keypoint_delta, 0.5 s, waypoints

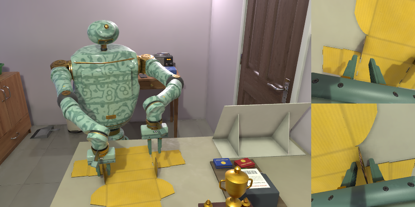R -237 671 897, -3 98 17, -99 0 -16, 30. L -16 597 948, 0 100 0, -99 0 -17, 30. Base. Camera 1490, -1 37 93, 100 2 0

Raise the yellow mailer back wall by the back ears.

R500500500470499494530499504 L500500500 B500500500
